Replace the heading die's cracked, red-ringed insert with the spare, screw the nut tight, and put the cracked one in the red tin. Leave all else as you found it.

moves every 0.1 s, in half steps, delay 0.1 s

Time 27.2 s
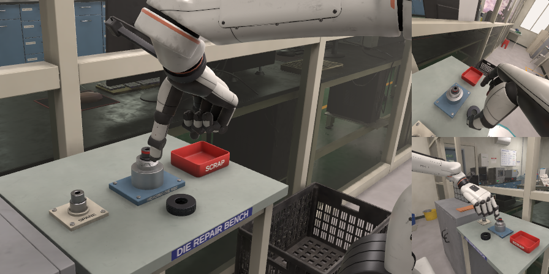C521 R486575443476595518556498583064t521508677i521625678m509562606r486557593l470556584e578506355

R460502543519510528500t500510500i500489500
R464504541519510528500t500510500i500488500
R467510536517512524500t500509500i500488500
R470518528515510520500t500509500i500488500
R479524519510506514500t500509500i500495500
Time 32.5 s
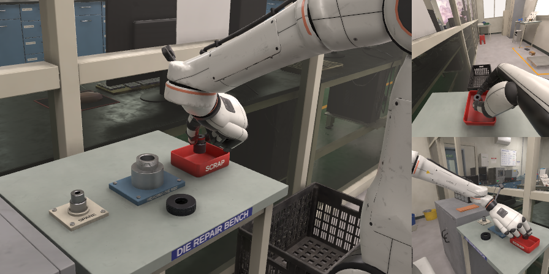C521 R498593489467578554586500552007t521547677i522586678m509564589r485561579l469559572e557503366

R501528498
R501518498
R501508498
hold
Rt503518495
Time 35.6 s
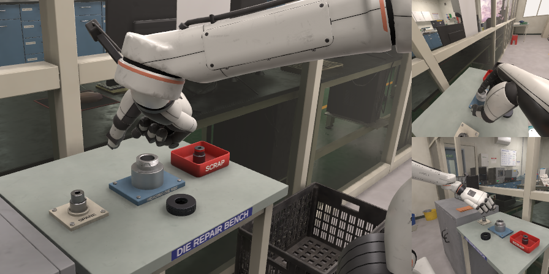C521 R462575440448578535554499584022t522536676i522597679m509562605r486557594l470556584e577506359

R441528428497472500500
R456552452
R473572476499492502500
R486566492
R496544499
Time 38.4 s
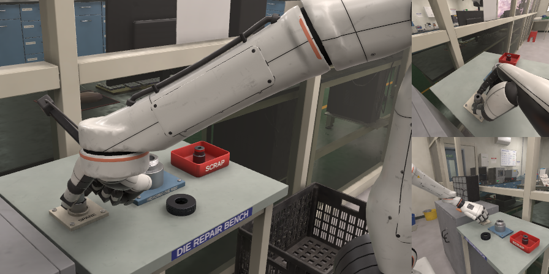C521 R443599430443578526541500591013t522541676i522589678m509562605r486557594l470556584e559503365

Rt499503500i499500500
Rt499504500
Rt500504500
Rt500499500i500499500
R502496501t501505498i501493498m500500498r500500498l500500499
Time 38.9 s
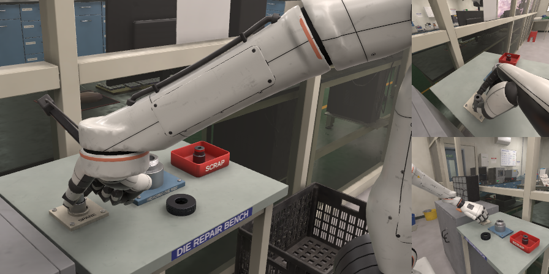C521 R443599430443578526541500591008t521545677i522588678m509562606r486557594l470556584e559503365

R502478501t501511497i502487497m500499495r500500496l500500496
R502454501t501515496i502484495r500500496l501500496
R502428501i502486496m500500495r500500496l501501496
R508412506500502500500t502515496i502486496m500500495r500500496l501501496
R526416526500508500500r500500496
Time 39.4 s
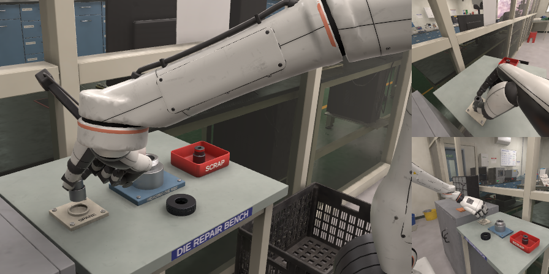C521 R444587430443578526541500591004t521547676i522583677m509562600r486557589l470556580e564504364

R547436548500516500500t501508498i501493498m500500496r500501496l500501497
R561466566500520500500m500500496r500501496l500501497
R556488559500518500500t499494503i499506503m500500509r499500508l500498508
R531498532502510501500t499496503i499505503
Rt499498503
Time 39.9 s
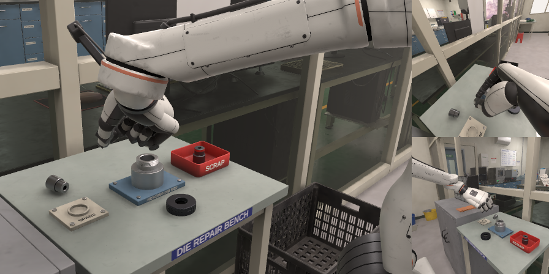C521 R456576443446578532553501585000t522555675i523577676m509561600r486557589l470556580e571505361

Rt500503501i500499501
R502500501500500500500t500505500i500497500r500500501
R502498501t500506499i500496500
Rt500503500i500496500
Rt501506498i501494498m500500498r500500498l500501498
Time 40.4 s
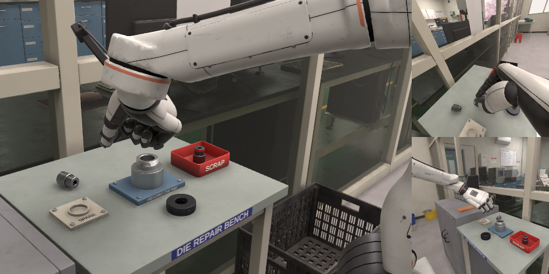C521 R456576443446577533553501585000t521557677i523577678m509562606r486557594l470555585e572505361

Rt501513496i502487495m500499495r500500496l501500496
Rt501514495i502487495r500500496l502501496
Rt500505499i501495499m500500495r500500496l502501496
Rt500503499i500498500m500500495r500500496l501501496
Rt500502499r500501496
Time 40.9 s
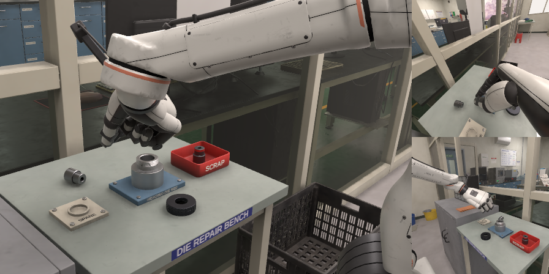C521 R456576443446577533553501585000t521558677i523575678m509561600r486557589l471556580e572505361

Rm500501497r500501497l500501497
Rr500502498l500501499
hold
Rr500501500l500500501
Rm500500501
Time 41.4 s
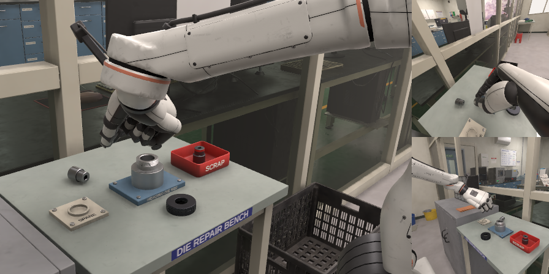C521 R456576443446577533553501585000t521557676i523575679m509562596r486558585l470558577e572505361

hold
hold
R498500503500494497500
R494500508502486494500t500497500i500503500m500500502r500500502l501499501
R491500513503478490500t500483501i498518501m500499504r500498504l501498504
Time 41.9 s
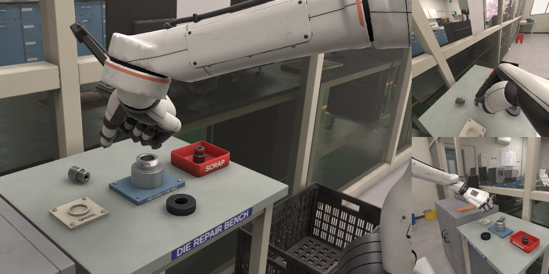C521 R456576443446578531550500587000t521557676i523575679m509562597r486559586l469557578e572505361

R487502515504474488500t500473501i498526501m500498506r500497505l500498506
R486502517505470486500t500473500i498527500m500498505r500498505l500499506
R486502517506468485500t500484499m500500503r500500503l500500503
R486500517506468485500m500501502r500501502
R483502517503468485500m500501502r500501502
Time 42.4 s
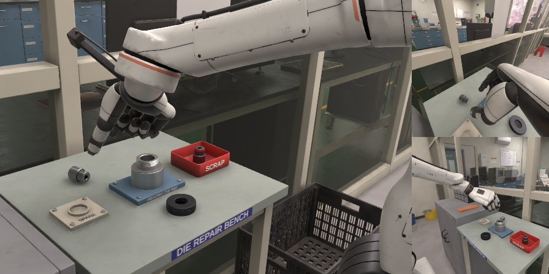C521 R452577447450584520525491597034t521528677i521606679m509561604r486556592l469555584e571505359

R483502517503468485500m500501502
R484502518505468486500i500499499
R486500517505470486500
R483500517505470486500t500501500
R483500517505468486500
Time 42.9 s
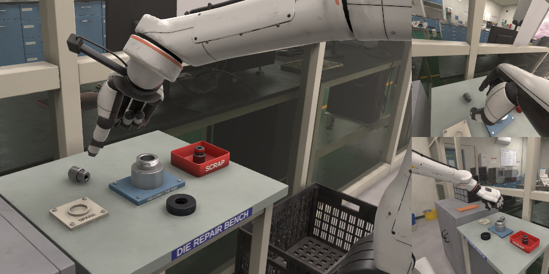C521 R447578451459591509493487599035t521527676i521605678m509562606r486557594l469555584e567504360

R483502517505468486500
R483502517505468486500
R483502517505468486500
R483500517506470487500
R481502516506470487500
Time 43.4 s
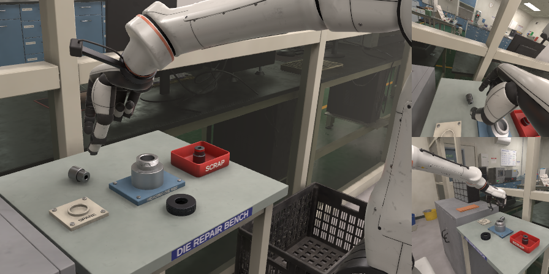C521 R443580455471596501462487592034t521528676i521605678m509562606r486557594l469555584e560504364

R484506516505470486500
R484510516503468485500
R482516514503468485500
R481524513505468486500
R482530514505470486500
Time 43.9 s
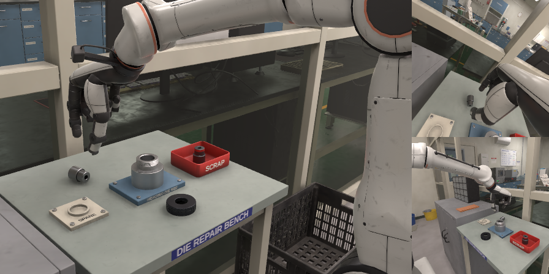C521 R438583459485599499435491575034t521528676i521605678m509562606r486557594l469555584e551504371

R482532514502470487500
R484532513502470487500
R487528511503474490500
R490520507503482492500
R495512504503488495500
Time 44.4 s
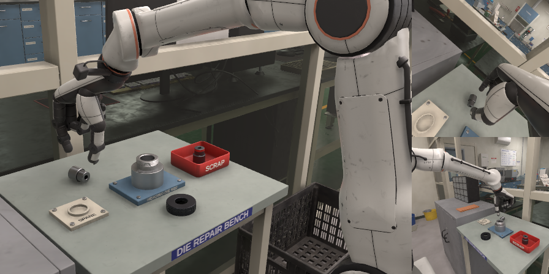C521 R434592462499600499416499555034t521528676i521605678m509562606r486557594l469555584e541507381

R499506502501494498500
R502502501500498500500
hold
hold
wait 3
R501496498
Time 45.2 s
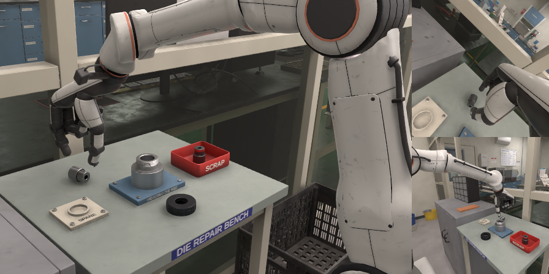C521 R434593463500600500414500551034t521528676i521605678m509562606r486557594l469555584e539507382

hold
hold
hold
R502516501
R500534503
R499540504
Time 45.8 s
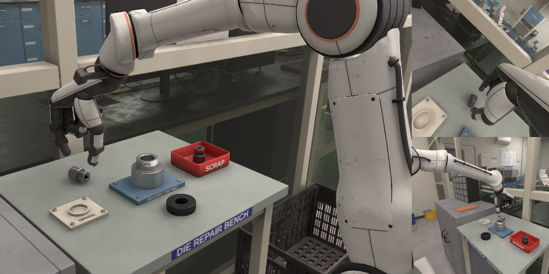C521 R433594463500600500414500551034t521528676i521605678m509562606r486557594l469555584e539507383

R500532503
R503528500
R503524500
R501514498
R501504498
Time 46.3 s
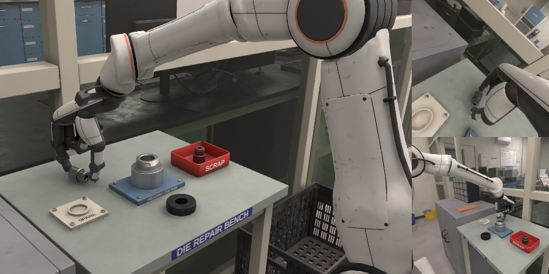C521 R433604464500600500414500551034t521528676i521605678m509562606r486557594l469555584e536508385

hold
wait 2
R503500500t500504500i500496500
hold
Rt500504500i500496500
Rt500504500i500496500
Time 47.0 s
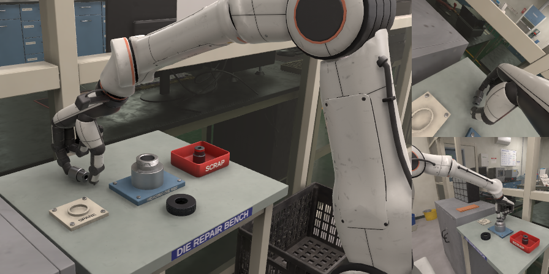C521 R433604463500600500414500551030t521531676i521602678m509562606r486557594l469555584e536508385

Ri500496500
Rt500503500i500496500
Rt500503500i500496500
Rt500503500i500496500
Rt500503500i500496500
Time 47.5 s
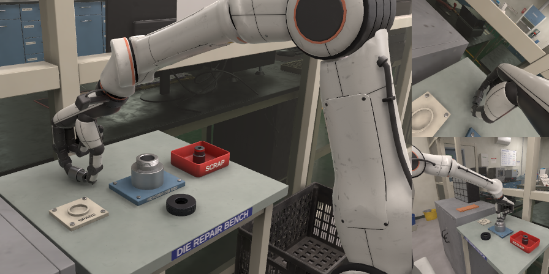C521 R433604463500600500414500551024t521535676i522598678m509562606r486557594l469555584e536508385

Rt500503500i500501500
Rt500504500i500501500
R501496498t500499500i499500500
R500482500500506500500t500504499i500493499m499500498r500500499l501500499
R502470501500516500500t501507498i501490498m500499495r500500496l501501496
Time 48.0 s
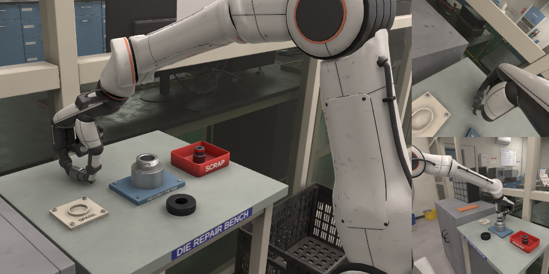C521 R433603464500600500415500553020t521537676i521596678m509562605r486557594l470555584e537508384

R504470505500524500500i501492498
R507480510500530500500t501509498i501491498m500500495r500500496l501501496
R508488513502534501500t500511498i501490498m500500495r500500496l501501496
R508494516502536501500t500512497i501488497r500500496
R508496516500536500500t501514497i502487497m500500496r499501496l500501497
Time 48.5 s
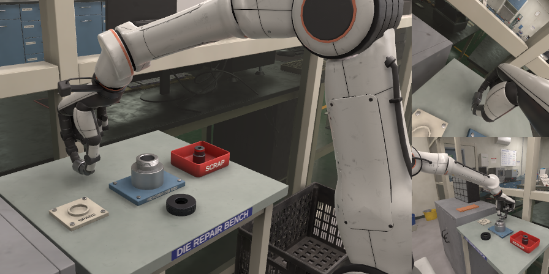C521 R434599466499600500431500573018t522538676i522595678m509562598r487557588l470557578e537508382

R507498515501536498500t501515496i502485496m500500496r499501496l500501497
R507498515501536498500m500500496r499501496l500501497
R508498516501536498500t502516496i502484496m500500496r500501496l500501497
R508498516501536498500m500501497l500501497
R510498514501536498500
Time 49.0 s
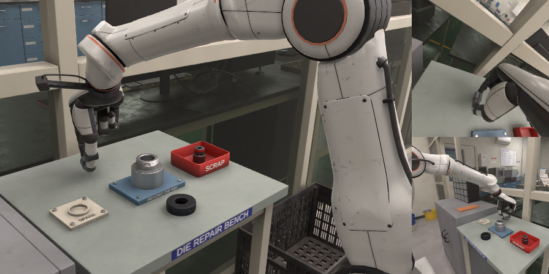C521 R436599471500600499460500592018t521539676i522595678m509562592r486558582l469559574e535508383

R508498516501536498500m500502498r500502498
R508498516501536498500
R508498516501538498500
R510500514501538498500r499502499
R508500516501536498500
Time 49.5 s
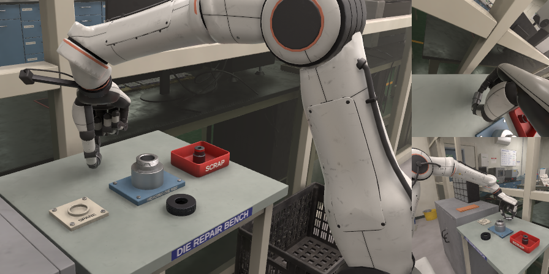C521 R439599476499600500498500600019t522539676i522595678m509564589r486560579l469559572e528511386

R508500516500536500500
R508500516498536499500
R510502514500534497500
R507512510500528497500
R504522505501520498500
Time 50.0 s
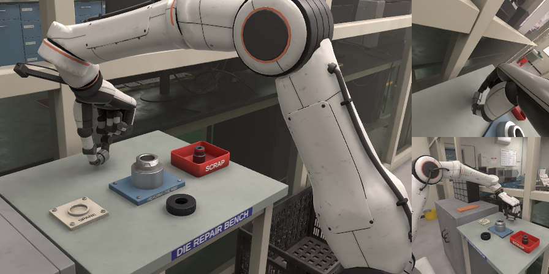C521 R441600480500600500530500595019t522539676i522595678m509564589r486561579l469559572e520516390

R502522501500512500500
R503516500
R504512501
R503512500
hold
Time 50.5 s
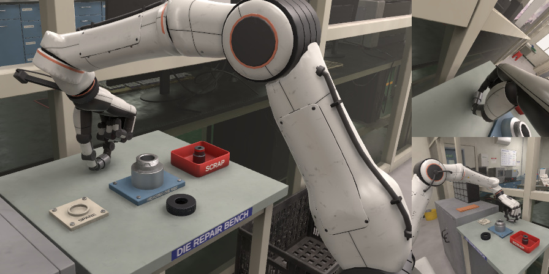C521 R440603480499600500535500594019t522539676i522594678m509564589r486561579l469559572e518517391

hold
hold
hold
hold
R503500500t500507499i501493499
Rt500501500i500499500
